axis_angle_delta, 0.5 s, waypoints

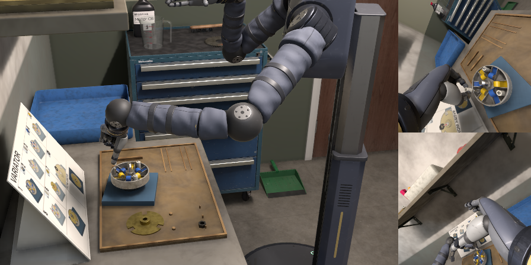R 427 53 1418, 21 97 -11, 96 -19 19, 96, tips 15 -12 123, 21 106 124, 4 106 125, -13 107 122, -28 104 102. L 603 345 1027, 27 5 -96, -17 98 0, 1, tips 15 -35 124, 16 -58 125, 6 -45 64, -10 -43 57, -22 -41 52. Camera 218 1548 1769, 10 -88 -47, -99 -11 0

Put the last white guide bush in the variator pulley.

right position: 0.0 0.0 0.0
left position: 0.0 0.1 -0.3; rotation: 0.24 -0.69 0.69 0.3; gripper: 0.0; thumb: 0.0 -0.3 -0.1; index: 0.1 0.4 -0.1; middle: 0.0 0.1 0.3; ring: 0.0 0.1 0.3; little: 0.1 0.1 0.2
